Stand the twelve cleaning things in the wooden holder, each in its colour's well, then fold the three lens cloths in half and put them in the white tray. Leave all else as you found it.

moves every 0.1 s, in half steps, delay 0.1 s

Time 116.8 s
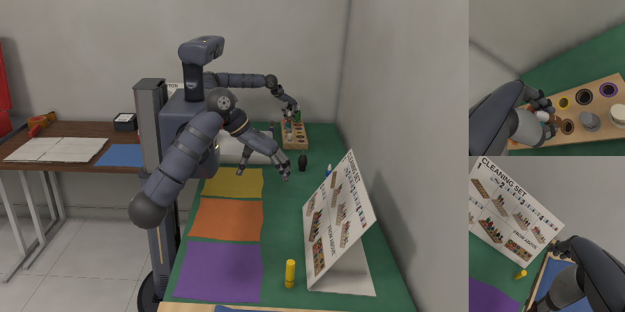C527 R522624468500600500600500493096t515488623i521606624m504606625r487607622l472604602e452634439 L573684724500600499403500475014t515467624i524439626m506437625r490457556l478458551e469631715

L498546501
L500532500
L500518500
L500508500
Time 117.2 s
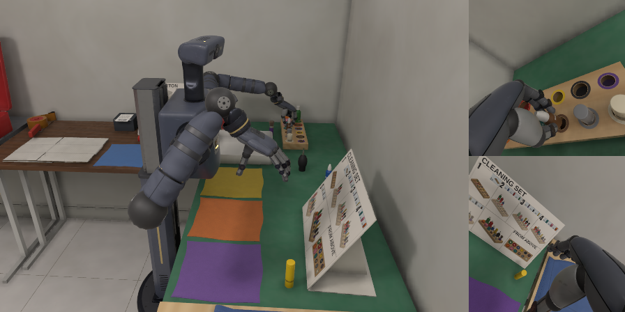C527 R522624468500600500600500493096t515488623i521606624m504606625r487607622l472604602e452634439 L573693724500600500403500475014t515467624i524439626m506437625r490457556l478458551e470631715

hold
hold
L501504497
L503508498
L502512499
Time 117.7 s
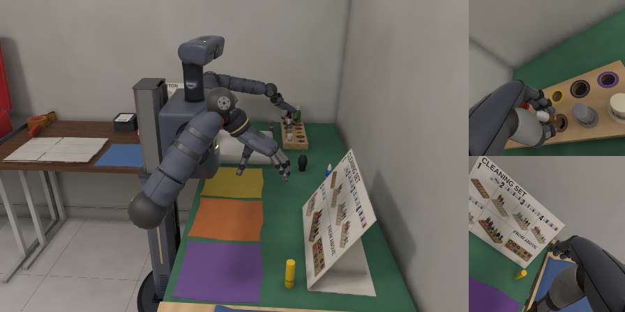C527 R522624468500600500600500493096t515488623i521606624m504606625r487607622l472604602e452634439 L573694724500600500403500475014t515467624i524439626m506437625r490457556l478458551e470631715

L500512500
L500512500
L500512500
L500514500
